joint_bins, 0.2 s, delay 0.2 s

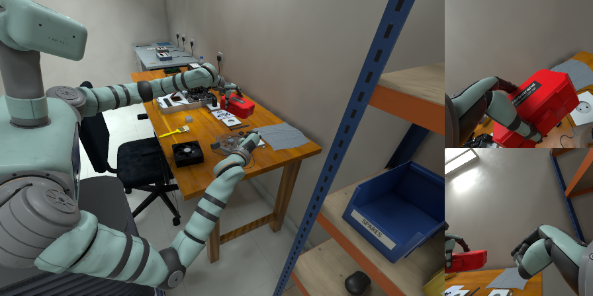R joints 46 15 -11 100 -154 32 -142, 657 -29 951, 41 87 -26, 82 -23 53, 0, tips 18 37 67, 15 41 105, 5 37 63. L joints 82 49 -40 79 60 -91 85, 746 240 947, 27 -1 -96, -92 -31 -26, 81, tips 13 10 103, 17 -91 103, 3 -88 106. Torso joints 140. Camera 293 -556 1352, 36 72 -59, 90 -44 1

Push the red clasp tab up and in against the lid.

121 131 133 138 129 135 129 0 128 128 128 128 128 128 128 128 128 101 149 140 132 148 169 79 226 129 127 128 128 127 128 128 128 128 128
